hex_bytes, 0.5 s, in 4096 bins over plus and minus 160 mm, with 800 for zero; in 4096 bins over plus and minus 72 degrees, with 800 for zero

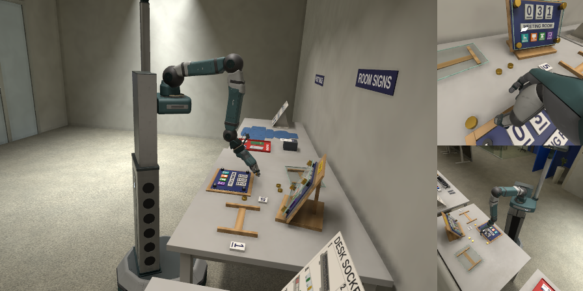R 221 549 1437, 39 83 39, 43 20 -88, 40, tips 15 9 124, 15 84 125, 6 43 74. Base. Camera 606, 1 28 96, 100 -5 0

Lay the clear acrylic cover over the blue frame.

AB586099E850A73B0A964800800800800800800800800800800800800
